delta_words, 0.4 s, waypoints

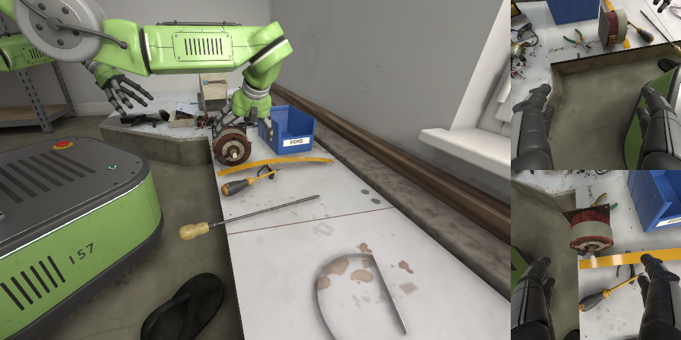R -35 219 622, -22 81 54, 97 15 17, 126, tips 18 -74 147, 18 74 146, -18 75 146, -18 -74 147. L -409 190 816, 65 76 -6, -4 -5 -100, 126, tips 18 74 147, 18 -74 147, -18 -74 147, -18 74 147. Camera 374, 0 48 87, 100 1 0

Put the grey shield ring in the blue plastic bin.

R left 27 down 37 away 51 tipaway 4 ccw 2t500500500i500500500m500500500r500501499 L right 0 tipaway 0r500500500
